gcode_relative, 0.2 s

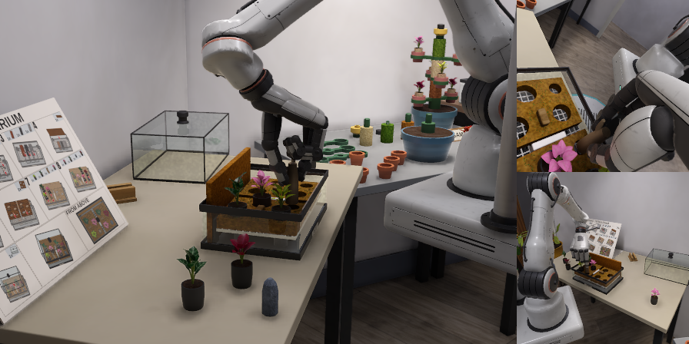R 311 305 134, -1 -4 -100, -34 -94 4, 2, tips 21 45 177, 30 84 179, 8 52 100, -13 48 94, -28 49 85. Base. Camera -567 1185 526, 71 -64 -30, -67 -74 0

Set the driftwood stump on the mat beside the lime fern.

G91 G1 X-0.2 Y-1.0 Z-2.4 A0.0 B0.0 C-0.4 S0.0
